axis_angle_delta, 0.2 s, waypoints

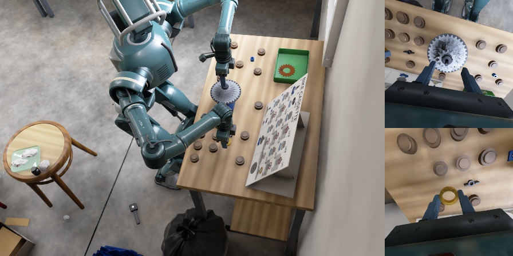R 433 -241 74, 0 0 -100, -4 100 0, 43. L 378 8 177, 1 -1 -100, -3 100 -1, 63. Base. Camera 691 -1012 1462, -25 48 -84, 95 27 -13

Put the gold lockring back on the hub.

right position: -0.9 3.9 4.0; rotation: 0.03 0.03 1.00 7.5; gripper: 3.3
left position: 0.8 3.6 0.7; rotation: 0.67 -0.24 0.70 0.7; gripper: 3.2
base: 0.0 0.0 0.0
